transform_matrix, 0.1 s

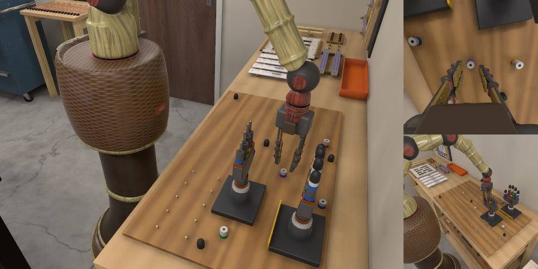R 680 -34 73, 0 0 -100, -100 7 0, 36. Base. Camera 783 -794 693, -37 72 -58, 89 46 0
matrix: -0.073 -0.997 -0.002 0.680 -0.997 0.073 -0.004 -0.034 0.004 0.002 -1.000 0.073; gripper: 0.036
base: 0.000 0.000 0.000

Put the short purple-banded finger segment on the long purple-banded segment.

matrix: -0.073 -0.997 0.000 0.680 -0.997 0.073 -0.004 -0.034 0.004 -0.001 -1.000 0.073
